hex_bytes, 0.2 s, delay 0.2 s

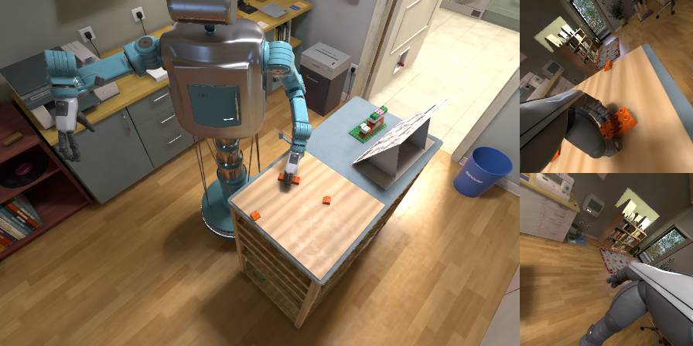R -528 657 615, 0 100 0, -8 0 -100, 96, tips 15 -12 123, 21 106 124, 4 106 125. L 121 1076 788, 0 100 0, 27 0 96, 33, tips 16 -22 124, 23 -69 126, 6 -70 125. Base. Camera 1099, -1 80 61, 100 1 0

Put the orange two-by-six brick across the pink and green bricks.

800800800800800800000800800800800800800800800800800800800800800800D958008178018017F07FB8007F47FC800800800
